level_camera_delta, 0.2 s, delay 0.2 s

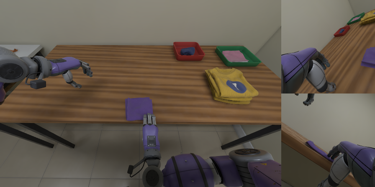R 29 521 211, 0 71 71, 1 -71 71, 80, tips 15 -1 124, 21 94 125, 4 95 125, -12 95 122. L -240 328 334, 12 97 19, -49 23 -84, 49, tips 15 -15 124, 21 -79 125, 3 -80 126, -13 -80 122. Base. Head 0 52. Camera 505, 0 78 62, 100 0 0

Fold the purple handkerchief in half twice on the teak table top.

R498500510500498500499t500500500i500500500m500500500r500500500 L500500500500500500501t500500500i500500500m500500500 B500500500 E500500
